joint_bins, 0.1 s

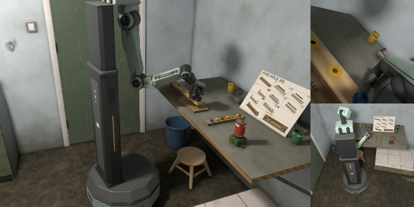R joints 52 3 113 32 -92 -51, 445 -273 74, 4 -1 -100, 99 12 4, 6, tips 22 38 128, 24 72 130, 8 54 76, -14 51 68. Torso joints 693. Base. Camera -721 -1588 854, 48 76 -43, 85 -53 2

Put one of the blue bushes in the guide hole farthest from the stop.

128 128 127 128 129 128 0 128 128 128 128 128 128 128 128 128 128 128 128 128 128 128 128
